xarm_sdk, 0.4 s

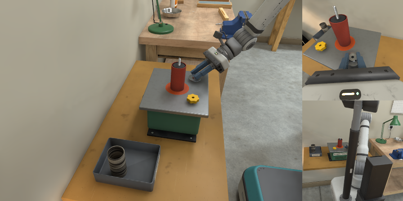R 633 -67 178, 76 35 -55, 42 -91 0, 23. Camera 680 694 632, 14 -77 -62, -99 -17 -1
arm.set_servo_cartesian([632.5, -67.1, 178.5, -180.0, -56.4, 24.9])
arm.set_gripper_position(181)

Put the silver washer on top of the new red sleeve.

arm.set_servo_cartesian([631.5, -65.6, 255.2, -180.1, -56.4, 25.0])
arm.set_gripper_position(105)
